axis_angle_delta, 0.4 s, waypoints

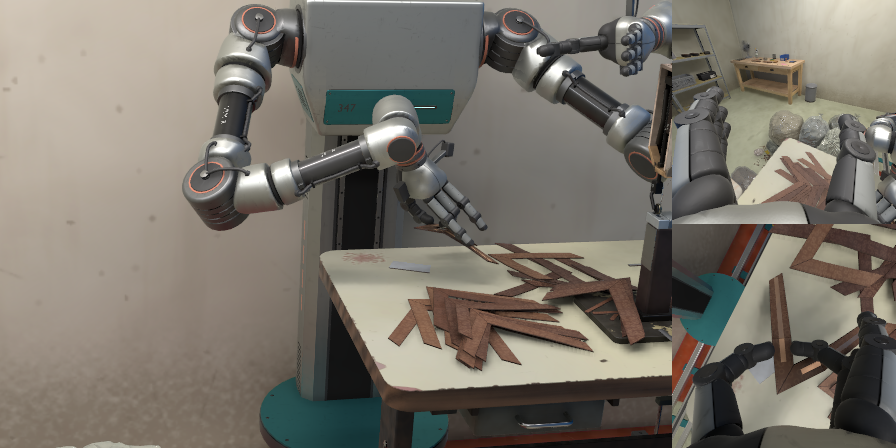R 364 41 79, -13 45 -88, 85 51 13, 16, tips 0 -19 129, 23 85 142, 0 14 130, -23 89 140. L 619 171 452, 53 -85 -7, -85 -52 -12, 126, tips 0 76 145, 23 -74 147, 0 -74 147, -23 -74 147. Camera 2204 -585 772, -92 22 -34, 21 98 5

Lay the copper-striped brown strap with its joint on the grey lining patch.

right position: -1.4 -1.7 -5.3; rotation: -0.09 0.92 0.38 0.4; gripper: 0.1; thumb: 0.0 0.2 -0.1; index: 0.0 0.3 -0.2; middle: 0.0 -0.3 -0.2; ring: 0.0 0.5 -0.3
left position: 0.0 0.0 0.0; rotation: 0.36 -0.15 0.92 0.1
